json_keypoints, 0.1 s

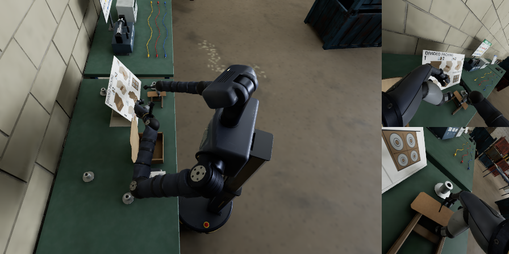R 580 -496 16, 0 1 -100, 42 -91 0, 62, tips 15 9 124, 24 85 126, 6 85 125, -10 40 66, -22 39 59. L 518 -186 298, 9 -89 -45, -99 -10 0, 21, tips 15 -29 124, 24 -65 125, 6 -65 125, -10 -41 66, -22 -39 60. Base. Camera 98 477 1284, 10 -51 -85, -95 -30 7
{"right": {"points": [579.3, -496.5, 136.4, 562.3, -459.0, 16.6, 596.9, -532.8, 16.3], "thumb": [15.1, 8.6, 124.2], "index": [23.8, 85.1, 125.8], "middle": [6.3, 85.2, 125.3], "ring": [-9.9, 39.7, 66.0], "little": [-21.5, 39.2, 59.4]}, "left": {"points": [507.5, -79.8, 352.4, 497.6, -188.6, 298.5, 538.8, -184.3, 298.4], "thumb": [15.0, -28.5, 124.5], "index": [24.0, -65.0, 125.1], "middle": [6.0, -65.0, 125.0], "ring": [-9.9, -40.6, 65.7], "little": [-21.6, -38.7, 59.9]}, "base": [0.0, 0.0, 0.000]}

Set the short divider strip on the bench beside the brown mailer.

{"right": {"points": [579.7, -496.5, 136.3, 563.7, -460.9, 16.5, 596.4, -530.7, 16.2], "thumb": [15.1, 13.6, 124.2], "index": [23.8, 82.1, 125.8], "middle": [6.3, 81.2, 125.3], "ring": [-10.0, 39.8, 65.5], "little": [-21.3, 39.2, 59.6]}, "left": {"points": [507.6, -79.8, 352.3, 497.8, -188.6, 298.5, 538.9, -184.4, 298.3], "thumb": [14.9, -29.5, 124.5], "index": [24.0, -65.1, 125.1], "ring": [-9.9, -40.6, 65.4], "little": [-21.2, -39.2, 59.5]}, "base": [-0.1, 0.0, 0.000]}
